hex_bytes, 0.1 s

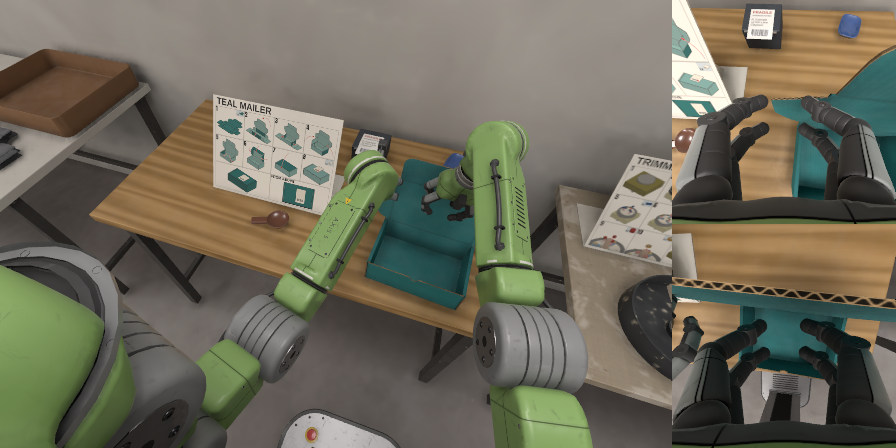R 251 580 482, -4 96 29, 96 12 -26, 36, tips 19 -26 147, 18 26 147, -18 26 147, -18 -26 147. L 102 584 557, 17 75 64, 96 3 -29, 36, tips 19 26 146, 18 -26 146, -18 -26 146, -18 26 147. Base. Camera 1587, 0 80 60, 100 0 0

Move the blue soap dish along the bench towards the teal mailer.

800800800800800800B76800800800800800800800800800800800800800800800800800800B6480080080080080080080080080080080080081580B802
